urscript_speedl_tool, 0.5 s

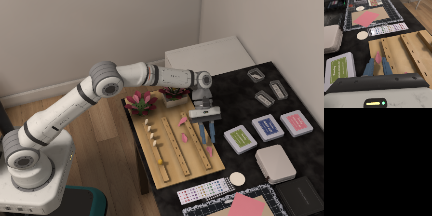R 153 1218 869, 13 66 -74, -98 0 -18, 23. Base. Camera 1258, -1 76 65, 100 2 0

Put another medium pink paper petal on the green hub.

speedl(in_tool([0.000, 0.001, 0.035, 0.01, -0.03, 0.00]), a=5)
rq_move(201)
set_base([0.000, 0.000, 0.000])
